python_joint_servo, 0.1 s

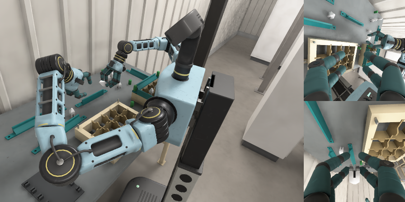R joints 106 68 -104 122 110 -56 -117, 435 -135 177, 15 55 -82, -97 25 0, 16, tips 19 -16 131, 19 16 131, -19 17 131, -19 -17 131. L joints 71 57 -49 114 -64 79 -33, 421 98 287, 0 -71 -71, 0 -71 71, 38, tips 19 27 131, 19 -27 131, -19 -27 131, -19 27 131. Torso joints 704. Base. Camera -6 696 760, 17 -80 -57, -93 -32 17
right.servo_j([1.842, 1.194, -1.810, 2.131, 1.922, -0.973, -2.048])
right.gripper.move(0.016)
right.move_thumb(0.019, -0.016, 0.131)
right.move_index(0.019, 0.016, 0.131)
right.move_middle(-0.019, 0.017, 0.131)
right.move_ring(-0.019, -0.017, 0.131)
left.servo_j([1.240, 0.995, -0.850, 1.991, -1.123, 1.385, -0.569])
left.gripper.move(0.038)
left.move_thumb(0.019, 0.027, 0.131)
left.move_index(0.019, -0.027, 0.131)
left.move_middle(-0.019, -0.027, 0.131)
left.move_ring(-0.019, 0.027, 0.131)
torso.move(0.704)
base.move(0.000, 0.000, 0.000)

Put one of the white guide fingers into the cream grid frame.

right.servo_j([1.757, 1.030, -1.767, 2.063, 2.007, -0.865, -2.156])
right.move_index(0.019, 0.016, 0.132)
right.move_middle(-0.019, 0.007, 0.128)
right.move_ring(-0.019, -0.006, 0.127)
base.move(0.000, 0.000, 0.001)
